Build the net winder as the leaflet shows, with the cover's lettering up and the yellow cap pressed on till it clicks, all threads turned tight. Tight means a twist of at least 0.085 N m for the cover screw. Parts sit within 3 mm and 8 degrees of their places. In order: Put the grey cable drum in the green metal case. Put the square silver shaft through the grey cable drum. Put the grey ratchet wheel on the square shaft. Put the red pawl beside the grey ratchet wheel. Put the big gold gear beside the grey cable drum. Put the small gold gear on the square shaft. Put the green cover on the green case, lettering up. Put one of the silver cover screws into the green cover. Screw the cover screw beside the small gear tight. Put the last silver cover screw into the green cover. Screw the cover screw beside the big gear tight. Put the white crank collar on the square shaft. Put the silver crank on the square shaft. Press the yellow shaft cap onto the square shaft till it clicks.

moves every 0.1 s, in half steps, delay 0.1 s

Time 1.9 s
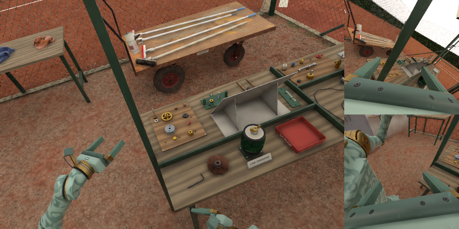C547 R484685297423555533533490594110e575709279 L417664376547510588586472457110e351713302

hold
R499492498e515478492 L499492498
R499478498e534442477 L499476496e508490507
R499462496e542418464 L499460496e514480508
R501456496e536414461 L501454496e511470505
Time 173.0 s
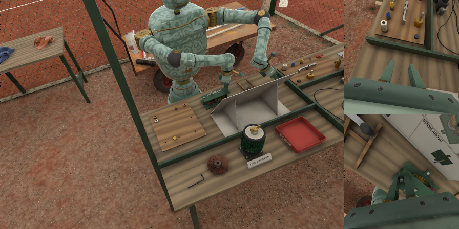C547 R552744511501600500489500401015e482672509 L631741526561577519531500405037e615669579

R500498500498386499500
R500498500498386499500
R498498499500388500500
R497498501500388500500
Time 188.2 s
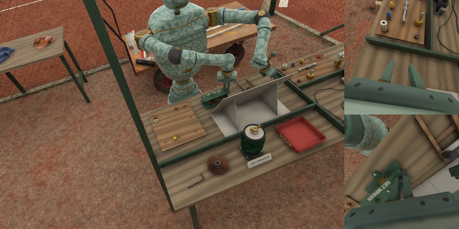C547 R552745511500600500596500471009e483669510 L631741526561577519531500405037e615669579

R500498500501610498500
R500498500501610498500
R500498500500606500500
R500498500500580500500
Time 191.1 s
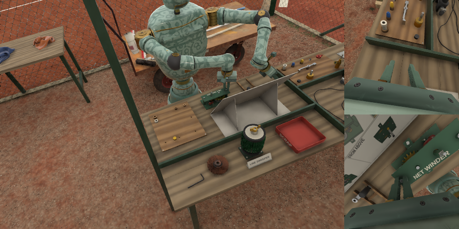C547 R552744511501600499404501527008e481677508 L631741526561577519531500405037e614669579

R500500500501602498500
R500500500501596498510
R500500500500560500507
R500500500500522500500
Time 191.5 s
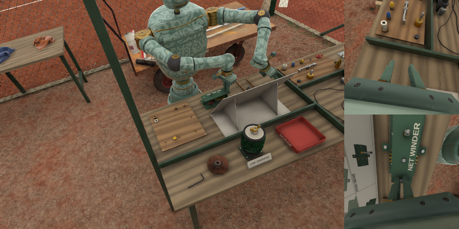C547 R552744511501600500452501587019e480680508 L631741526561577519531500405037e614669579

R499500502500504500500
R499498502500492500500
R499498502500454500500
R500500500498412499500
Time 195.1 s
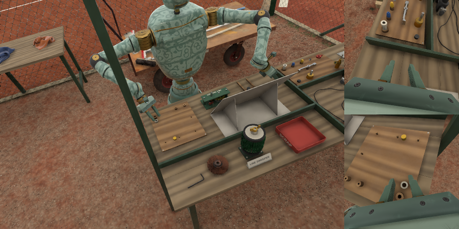C547 R440750472546579459434500425036e364675534 L631741526561577519531500405037e614668579

hold
hold
hold
R498510504 L488498497
R500520506 L473496491
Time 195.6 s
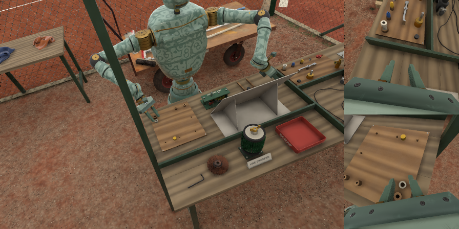C547 R440750471546579460434500425036e364675534 L631741526561577519531500405037e614668579

R498526506502502501500 L452500484
R498528504502502501497 L435508479
R499520502 L428520476
R500510500500500500478 L433528478
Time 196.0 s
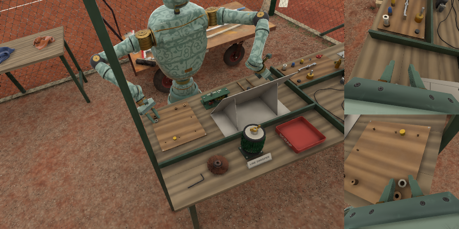C547 R440755472545580460433500426033e365676533 L622741523561577519531500405037e611669574

R500502500 L452528486
R499498502 L472520490500498500500
R501490503 L487510495
R507478503500498500500
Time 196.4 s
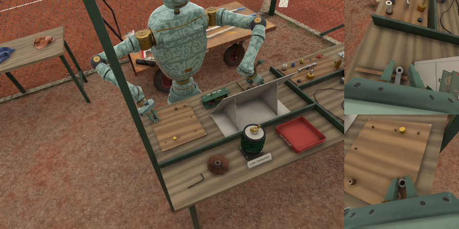C547 R440756472545580460433500425020e365676532 L611747520561577520531500405037e606672567

R526464511498494499500
R549454518500492500500
R574454525500488500500
R591462532500484500500
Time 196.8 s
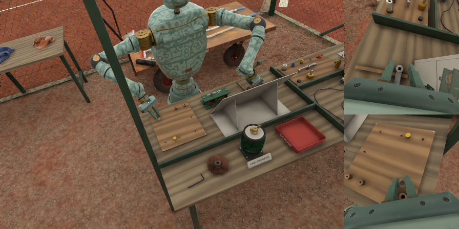C547 R447748475547580462437500423020e366675530 L610747519561577520531500405037e606673566

R599468537500482500500e543492440
R601470538500482500500e552486433
R602472536500482500500e559486432
R602476536501482498500e567488433
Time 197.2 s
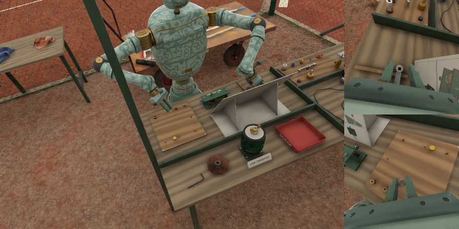C547 R468741482551580468447500415020e376673516 L610747519561577520531500405037e606673566

R603476539501482498500
R603476539500482500500
R601476538500484500500
R601478538500484500500
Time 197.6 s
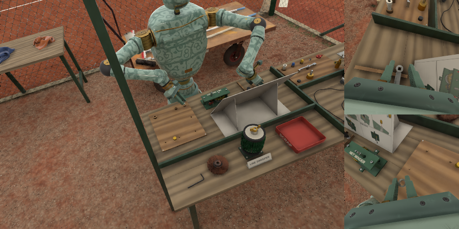C547 R488737488555580474457500410020e389671506 L610747519561577520531500405037e606673566

R602480536501482498500e598486457
R604482537501482498500
R601486538500484500500
R597490537498484499500
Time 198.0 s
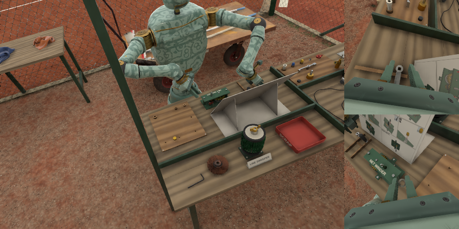C547 R510733495557580481469501405020e409669496 L610747519561577520531500405037e606673566

R581498530499486497500
R562504524501488498500e561502493
R534508512
R513508505
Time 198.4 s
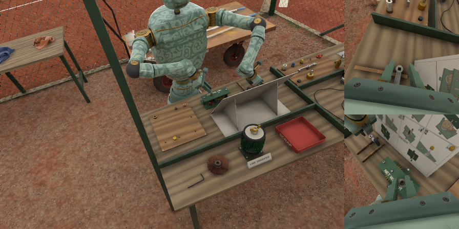C547 R528733502559580487479500402020e427670492 L610747519560577520531500405037e606673566

R502504501
hold
hold
hold
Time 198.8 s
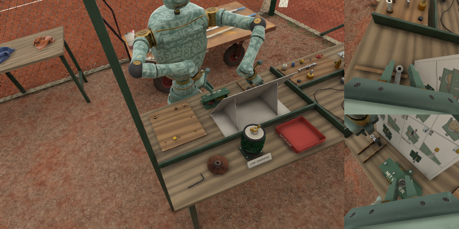C547 R530734502559580488479500402020e429670492 L610747519560577520531500405037e606673566

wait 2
R499500502
R501502503
R502506505498498499500
R503508503
R501510503
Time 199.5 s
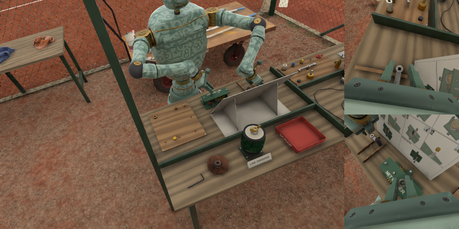C547 R530735503560579488480500402020e430671492 L610747519560577520531500405037e606673566

R501510503
R499510502
R499510502
R499512502
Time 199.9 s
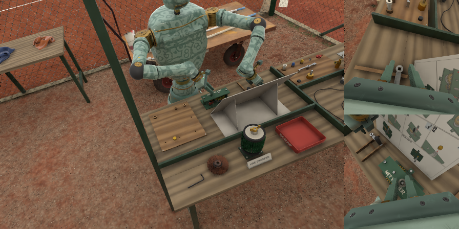C547 R530737503560579488480500402020e430673492 L610747519560577520531500405037e606673566

R500512500
R500510500
R499510502
R497510501
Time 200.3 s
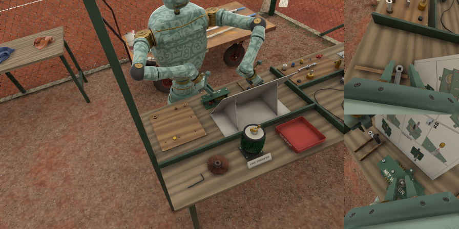C547 R530740503560579488480500402020e430675492 L610747519560577520531500405037e606673566

R497512501
R498512499
R500510500
R498508499
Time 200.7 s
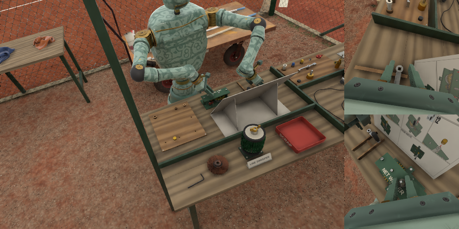C547 R530742503560579488480500402020e430676492 L610747519560577520531500405037e606673566

R497506501
R500500500
R499500502
hold
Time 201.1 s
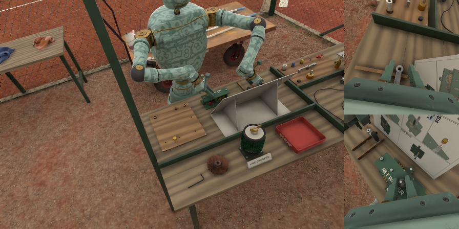C547 R530743503560579488480500402020e430677492 L610747519560577520531500405037e606673566

hold
hold
hold
R500500500500500500510 L500500500
R500500500499500502508 L499510502
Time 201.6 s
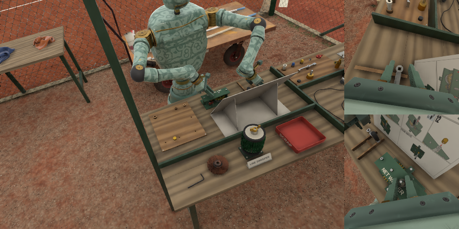C547 R530743503560579488480500402030e430677492 L610747519560577520531500405037e606673566

R500496500 L500522504500500500497
R499488502500500500500 L501530503e494514493
R497478501 L501530503e493508491
R493462495 L499520502e494504493
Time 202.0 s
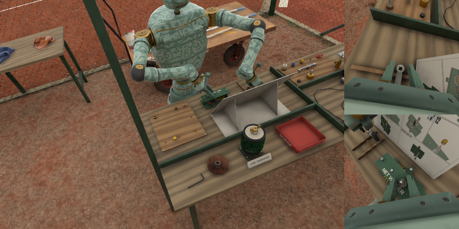C547 R530741503559580488480500402028e430676492 L610752519560577520532500405034e606675566

R486452486500502500500 L499510502500500500477
R471454466498506499500 L500504500
R453468448499508497500 L499502502
R438484431499510497500 L499492502
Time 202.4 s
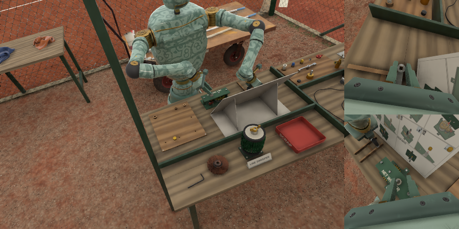C547 R525733498559579485477499403028e426670492 L610754519561577520532500405021e605676565

R430498423499512497503e427496515 L496482500500502500500
R429506420499512497500e428498517 L484466497500510500500
R429510420499512497500e433504520 L472458495500520500500
R427516422499512497500e441508521 L457462489500528500500
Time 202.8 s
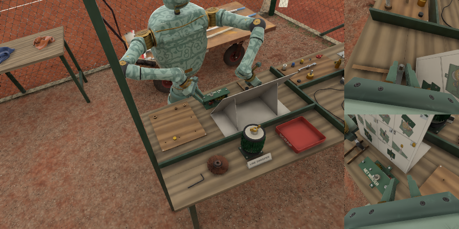C547 R509733479560578480468499405031e406670497 L607748519562577515524500403021e605671565

R429518422499512497500 L445468486500534500500
R429518422499512497500 L437474484500536500500
R429520422499510497503 L437476484500536500500
R430522423499510497500 L435478484502538501500
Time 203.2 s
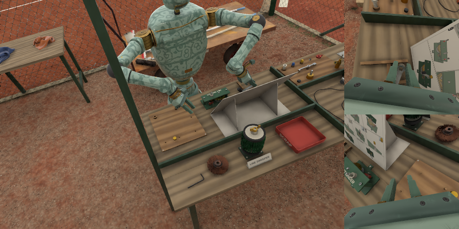C547 R495736465559576475461500408031e398671500 L596743516564577501502500400021e604667564

R430524423498512499500 L436480482501538503500
R430524423498512499500 L435482484499536502500
R432528424499512497500e488512508 L433482483500536500500
R435530427499512497500 L433482483500538500500
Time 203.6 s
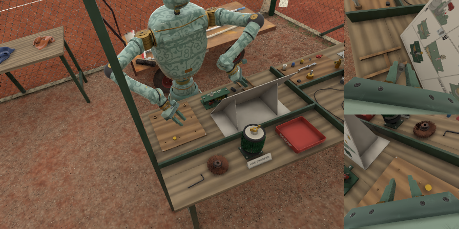C547 R480742449558576470454500411034e392675503 L583739512562577484475500403021e600663561

R442532437499510497500 L433482485500538500500
R458526454498508499500 L433482485500538500500
R475518472498506499500 L433482485499536502500
R488508486 L431484484501536503500
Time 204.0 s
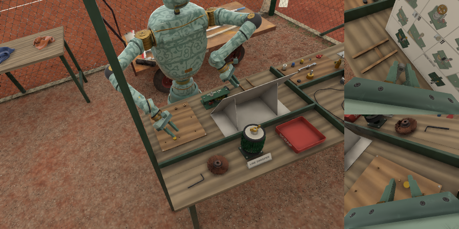C547 R468749436557574465448500415034e392679504 L566735508554577465446500416021e594660556

L430486486502538501500e471480481
L431486484500538500500e465470481
L427486482499538502500
L426486484499536502500
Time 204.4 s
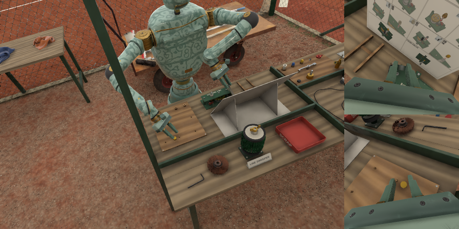C547 R468749436557574465448500415034e392679504 L551732505543577452425501434022e588655552

L427490487499536502500
L430492486499538502500
L429494488499538502500
L437498489499532502500
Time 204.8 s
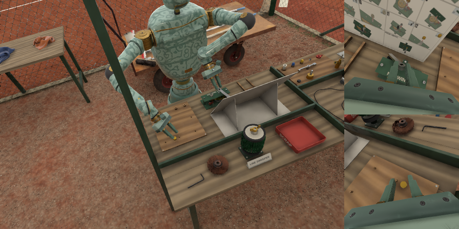C547 R468749436557574465448500415034e392680504 L536730502528577443410500457011e583655549

L454508491500524500500
L478508495500512500500
hold
hold
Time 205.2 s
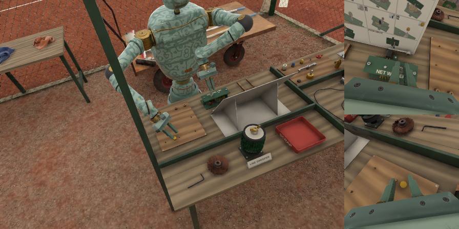C547 R468749436557574465448500415034e392680504 L530732501521577440406500467011e581657548

L499498502500500500500
hold
hold
hold
hold
